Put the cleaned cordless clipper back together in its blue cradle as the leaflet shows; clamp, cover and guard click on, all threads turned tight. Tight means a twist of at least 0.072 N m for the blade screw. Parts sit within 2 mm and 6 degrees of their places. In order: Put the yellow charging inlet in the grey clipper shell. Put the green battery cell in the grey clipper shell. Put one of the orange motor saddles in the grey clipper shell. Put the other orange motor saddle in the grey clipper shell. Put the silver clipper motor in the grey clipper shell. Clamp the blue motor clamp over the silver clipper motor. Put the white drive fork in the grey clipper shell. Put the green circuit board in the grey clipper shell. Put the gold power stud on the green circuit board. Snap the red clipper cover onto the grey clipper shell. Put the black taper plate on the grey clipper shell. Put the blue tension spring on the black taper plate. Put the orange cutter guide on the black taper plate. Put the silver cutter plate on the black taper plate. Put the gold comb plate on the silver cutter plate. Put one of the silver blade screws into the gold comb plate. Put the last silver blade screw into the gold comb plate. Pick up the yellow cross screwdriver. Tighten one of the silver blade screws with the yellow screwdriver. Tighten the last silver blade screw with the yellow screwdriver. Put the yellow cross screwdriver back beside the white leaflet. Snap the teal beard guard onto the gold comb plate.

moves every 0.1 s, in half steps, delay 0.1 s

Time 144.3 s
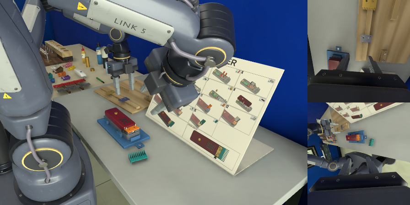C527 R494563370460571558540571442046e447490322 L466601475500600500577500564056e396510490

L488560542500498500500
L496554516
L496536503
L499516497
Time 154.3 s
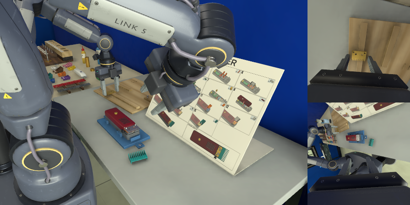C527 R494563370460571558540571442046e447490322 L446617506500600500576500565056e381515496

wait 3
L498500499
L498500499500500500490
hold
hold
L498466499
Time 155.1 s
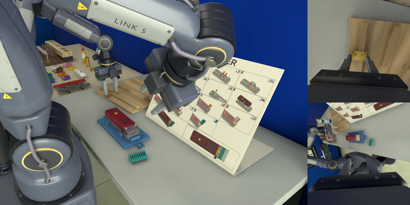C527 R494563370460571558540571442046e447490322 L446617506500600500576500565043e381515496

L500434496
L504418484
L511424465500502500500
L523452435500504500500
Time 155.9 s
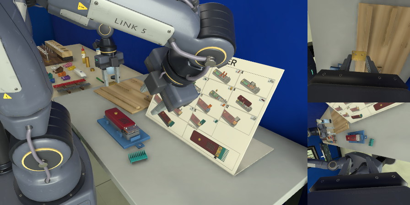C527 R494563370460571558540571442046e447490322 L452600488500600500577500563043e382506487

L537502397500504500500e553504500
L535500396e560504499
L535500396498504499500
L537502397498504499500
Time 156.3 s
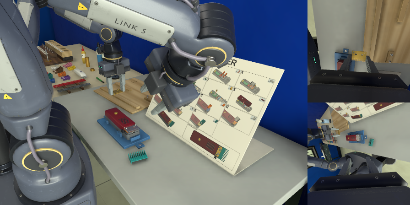C527 R494563370460571558540571442046e447490322 L460600466500600501579500561043e394507487

L538502395
L537500397500504500500
L536500394
L536502399498504499500e579516469
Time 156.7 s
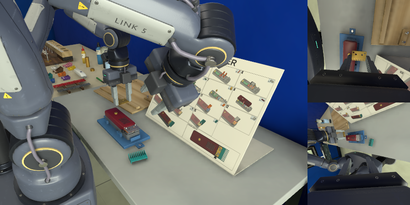C527 R494563370460571558540571442046e447490322 L468601444500600501581500559043e410509484

L536502399e581520463
L535506400499504497500e580520455
L530514409
L520526440
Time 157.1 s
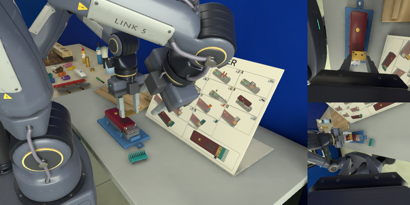C527 R494563370460571558540571442046e447490322 L476602423500600500582500557043e427512475

L507532474
L500524496
L497508501500502500500
L497500501
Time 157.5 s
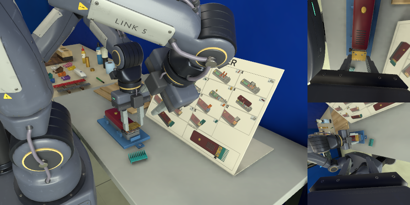C527 R494563370460571558540571442046e447490322 L479608415500600500582500557043e435515470

L497498501500500500500
L497498501
hold
L496500500
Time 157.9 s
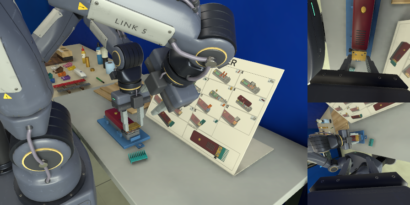C527 R494563370460571558540571442046e447490322 L479608415500600500582500557043e435515470

L497502501
L497504501
hold
L497504501
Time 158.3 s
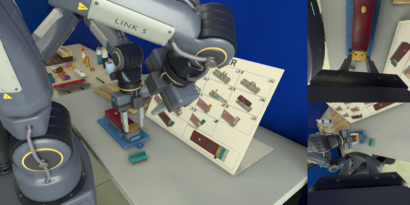C527 R494563370460571558540571442046e447490322 L479608415500600500583500557043e435515470

L497504501
L498506499
hold
hold
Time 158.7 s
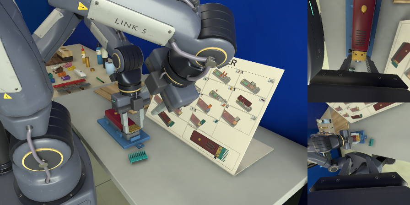C527 R494563370460571558540571442046e447490322 L479610415500600500583500556043e436516470

hold
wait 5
L497498501500502500510
L497498501500502500507
hold
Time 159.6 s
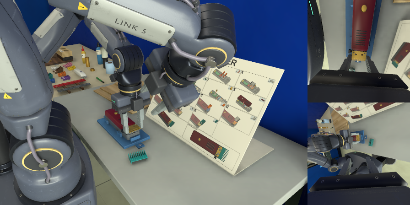C527 R494563370460571558540571442046e447490322 L479610415500600500583500556043e436516470

L497500501
hold
hold
L498482503
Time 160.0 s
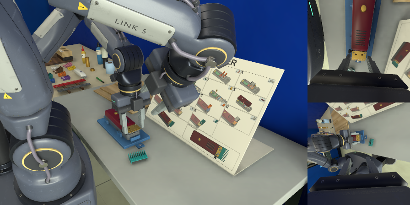C527 R494563370460571558540571442046e447490322 L479610415500600500583500556050e436516470

L498454508
L495444529
L492460564
L490480591500500500471e445496549
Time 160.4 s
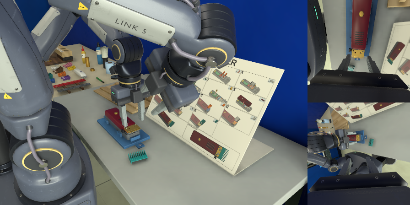C527 R494563370460571559540571442046e447490322 L479602417500600500583500556050e431513472

L492494601
L494500604
L500502606
L509502603
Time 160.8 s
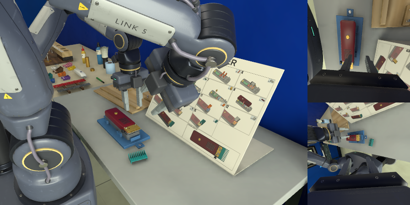C527 R494563370460571558540571442046e447490322 L478600437500600500583500556033e420512482

L519502602
L526502597
L534502595e500530530
L540502596
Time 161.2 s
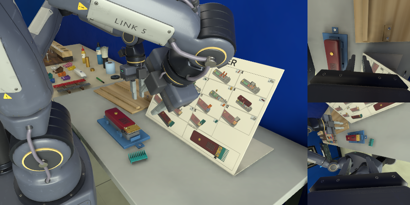C527 R494563370460571558540571442046e447490322 L482601459500600500583500556021e414515488

L543502591
L541514582
L534534570
L522548547
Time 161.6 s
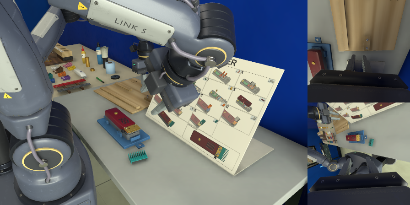C527 R494563370460571558540571442046e447490322 L491602478500600500583500556021e417522493

L509546521
L501532503
L498514499
hold
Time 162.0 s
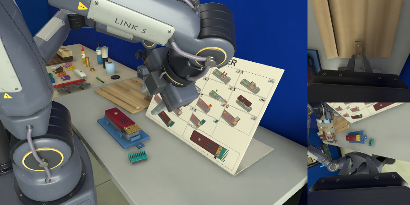C527 R494563370460571558540571442046e447490322 L494611484500600500583500556021e420528495

hold
hold
L498512499
L498524499500500500479
L498520499
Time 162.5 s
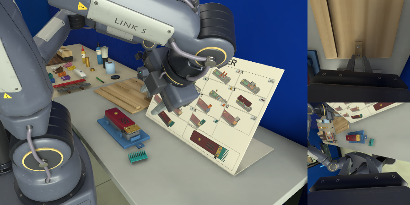C527 R494563370460571558540571442046e447490322 L494613484500600500583500556021e421528495

hold
hold
hold
L498500499
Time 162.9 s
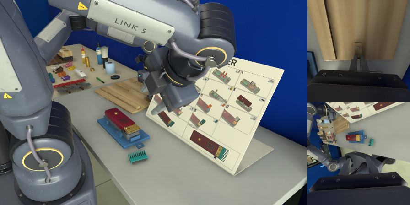C527 R494563370460571558540571442046e447490322 L494615484500600500583500556008e421529496

hold
hold
L498466499
L497432498e485478494
L493412492
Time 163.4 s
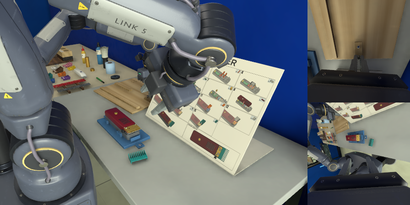C527 R494563370460571558540571442046e447490322 L494611484500600500583500556008e421528495

L488418480
L479442447
L464472418
L457492400
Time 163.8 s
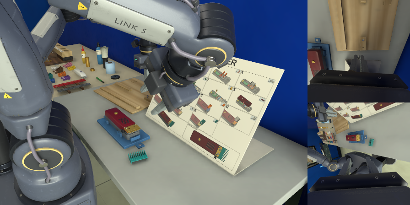C527 R494563370460571558540571442046e447490322 L491597477500600501583500556008e416521492

L458500399e494476483
L462502396
L465502395
L469500391
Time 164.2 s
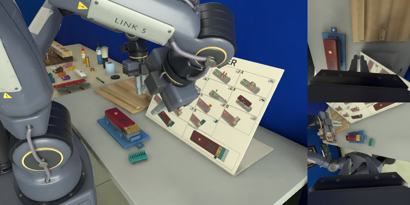C527 R494563370460571558540571442046e447490322 L483597455500600501583499556008e415514487

L473502393
L478502392
L481504391
L484510397e547504462
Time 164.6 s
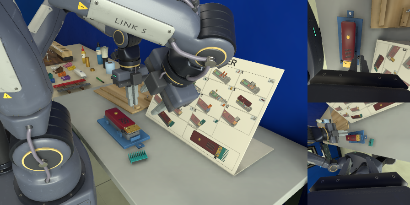C527 R494563370460571558540571442046e447490322 L477597432500600501583499556008e420511480

L486518405e548508463
L490528440e540512474
L494534474
L498526495
